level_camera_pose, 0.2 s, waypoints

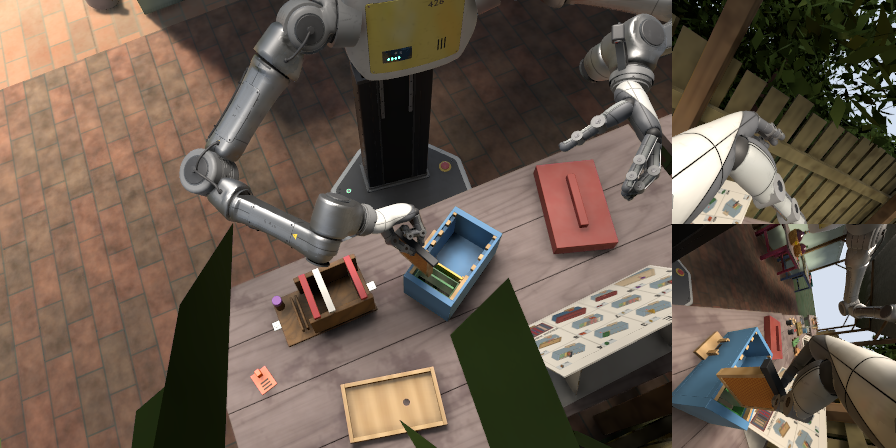R 48 1159 501, 46 78 -43, 72 -5 69, 4, tips 16 36 134, 17 64 135, 8 49 68, -11 46 60. L 327 811 477, -74 30 -60, -59 13 79, 104, tips 9 10 133, 25 -112 135, 6 -113 135, -11 -113 131. Base. Camera 1405, -10 90 43, 99 11 0
R512790375546578457572495569004t500500500i500500500m500500500r500500500 L582703369426530440441513579104t500500500i500500500m500500500r500500500 B500500500

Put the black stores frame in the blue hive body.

R524790378551578462565494576000t501513496i502488496 L582703369426531440441513579104
